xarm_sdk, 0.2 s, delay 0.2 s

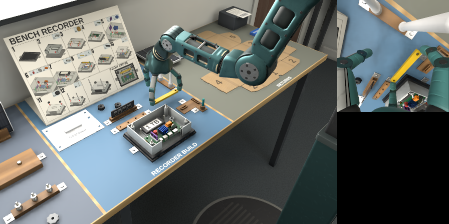R 492 77 839, 0 0 -100, -100 -2 0, 123, tips 0 -61 152, 66 38 152, -63 36 152. Base. Camera -182 643 1486, 56 -51 -65, -67 -74 1
arm.set_servo_cartesian([492.1, 77.4, 838.8, -179.9, 0.2, -89.0])
arm.set_gripper_position(708)
arm.move_thumb(0.0, -61.1, 152.2)
arm.move_index(65.5, 37.8, 151.6)
arm.move_middle(-63.0, 36.4, 151.8)
base.move(0.0, 0.0, 0.0)

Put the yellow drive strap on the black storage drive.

arm.set_servo_cartesian([458.3, 132.9, 892.1, -179.5, -0.1, -88.7])
arm.set_gripper_position(624)
arm.move_thumb(0.0, -60.7, 152.9)
arm.move_index(61.3, 35.5, 152.5)
arm.move_middle(-58.3, 33.5, 152.9)
base.move(-0.2, 0.0, 0.0)
